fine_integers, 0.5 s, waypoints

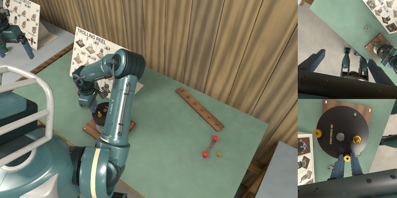R 403 -54 147, 0 0 -100, -99 13 0, 17. L 438 209 415, 0 0 -100, 0 -100 0, 110. Base. Camera -223 -403 990, 64 9 -77, 11 -99 -3
40330,-5406,14721,20676,-23605,29,1698,43783,20865,41479,31383,24,-76,11000,0,0,0

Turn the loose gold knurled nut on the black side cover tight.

40301,-5482,14621,24137,-19956,107,3196,43805,20830,41502,31387,22,-79,11000,13,-9,-2
